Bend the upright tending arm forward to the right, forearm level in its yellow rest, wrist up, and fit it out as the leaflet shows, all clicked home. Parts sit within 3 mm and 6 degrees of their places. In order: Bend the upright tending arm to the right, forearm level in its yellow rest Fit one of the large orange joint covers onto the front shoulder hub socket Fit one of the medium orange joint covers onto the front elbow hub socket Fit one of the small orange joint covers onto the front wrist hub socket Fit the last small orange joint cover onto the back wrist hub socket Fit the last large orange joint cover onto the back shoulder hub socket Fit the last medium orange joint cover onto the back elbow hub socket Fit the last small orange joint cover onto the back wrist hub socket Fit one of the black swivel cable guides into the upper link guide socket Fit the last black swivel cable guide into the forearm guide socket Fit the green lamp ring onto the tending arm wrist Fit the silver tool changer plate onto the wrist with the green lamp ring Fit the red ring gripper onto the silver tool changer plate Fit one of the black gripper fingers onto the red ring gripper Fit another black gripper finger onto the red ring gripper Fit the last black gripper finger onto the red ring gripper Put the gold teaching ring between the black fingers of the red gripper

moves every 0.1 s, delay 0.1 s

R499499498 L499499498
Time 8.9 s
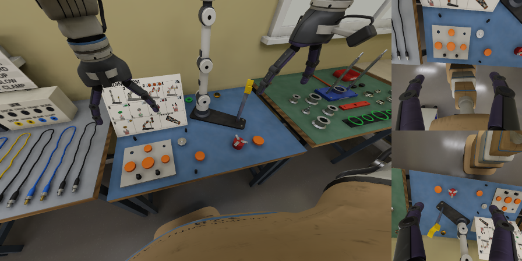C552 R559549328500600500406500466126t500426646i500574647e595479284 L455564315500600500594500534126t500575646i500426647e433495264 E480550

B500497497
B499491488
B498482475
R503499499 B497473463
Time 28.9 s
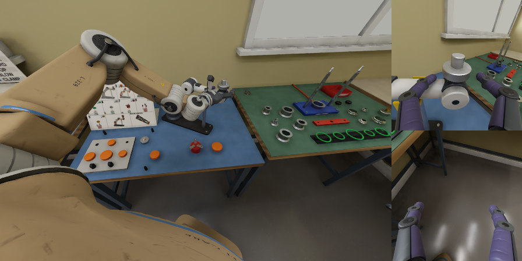C548 R669625259561576524538498407126t500426646i500574647e636548192 L531581386557516581582487445077t500546646i500452647e443531335 E528547

Li500504500
Li500505500
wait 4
L498499499
L496499496
L493499492
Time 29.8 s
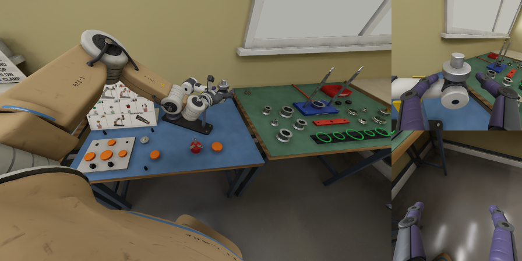C548 R669625259561576524538498407126t500426646i500574647e636548192 L531581386557516581582487445074t500546646i500455647e443531334 E528547

L492499490
L492499491
L492499491i500499500
L492499491i500498500
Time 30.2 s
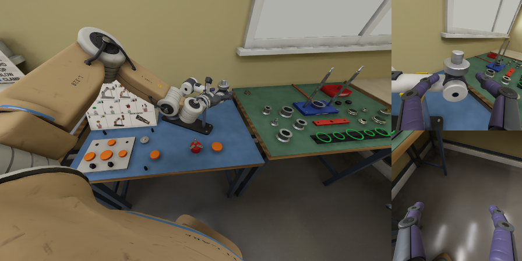C548 R669625259561576524538498407126t500426646i500574647e636548192 L529581382557516581582487445072t500546646i500457647e442529334 E528547

L492499490
L492502490500500501500
L493507490499500502500
L494512490498499502500
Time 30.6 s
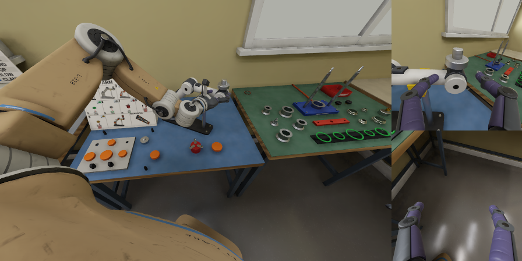C548 R669625259561576524538498407126t500426646i500574647e636548192 L526582378557517581582487445074t500546646i500455647e442528334 E528547

L498518487496497502500
L504522484494495503500
L511523488494492504500
L516520494494489504500
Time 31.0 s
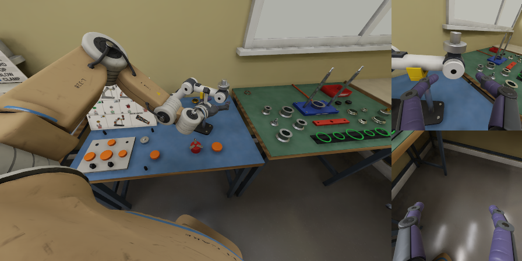C548 R669625259561576524538498407126t500426646i500574647e636548192 L527590373551525582586487450074t500546646i500455647e443540335 E528547

L515523496493486505500
L510529494492485506500
L506534489492484506500
L503538484492484506500
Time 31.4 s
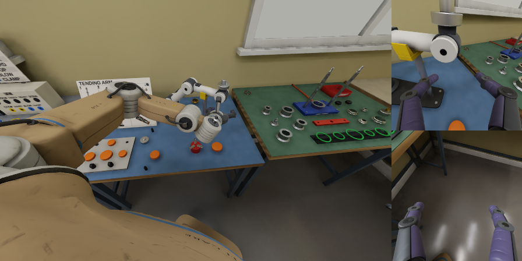C548 R669625259561576524538498407126t500426646i500574647e636548192 L532603371531538587595491471074t500546646i500455647e451567329 E528547

L501541481491485505500
L499544478491485504500
L498544477490486504500
L498545475489487503500
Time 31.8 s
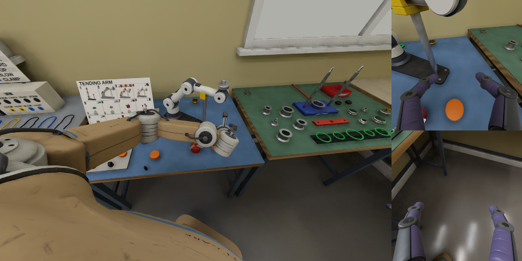C548 R669625259561576524538498407126t500426646i500574647e636548193 L532622363507552585600496494074t500546646i500455647e463581318 E528547

L497541477490489502500
L497535479491491502500
L497522486494495501500
L498508494497498500500
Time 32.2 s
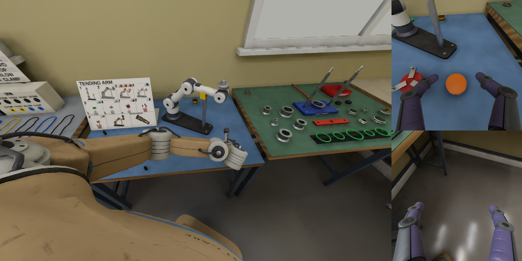C548 R669625259561576524538498407126t500426646i500574647e635548193 L531640353492563577599500510074t500546646i500455647e470587310 E528547

hold
L499499500
hold
hold
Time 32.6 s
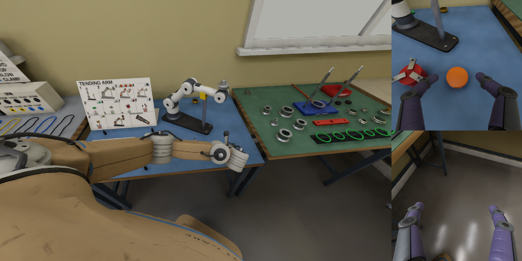C548 R669625259561576524538498407126t500426646i500574647e635548193 L531641353492564576599500511074t500546646i500455647e470588309 E528547

hold
L498498500
hold
L498498500
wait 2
